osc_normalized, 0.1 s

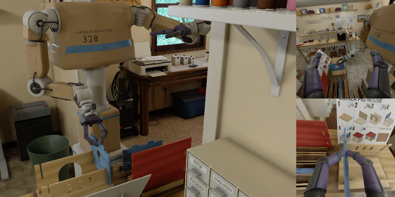R 439 -225 218, 82 -18 -55, -19 -98 3, 0, tips 0 -7 145, 0 8 146. L 376 134 601, -22 -97 -13, -97 23 -5, 126, tips 0 75 146, 0 -74 147. Base. Camera 1352 -676 777, -74 57 -35, 61 79 0

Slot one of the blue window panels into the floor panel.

[0.004, -0.003, -0.025, 0.000, 0.000, 0.000, 1.00, 0.000, 0.000, 0.000, 0.000, 0.000, 0.000, 0.000, 0.000, 0.000, 0.000, 0.000, 0.000, -1.00, 0.000, 0.000, 0.000, 0.000, 0.000, 0.000, 0.000, 0.000, 0.000]
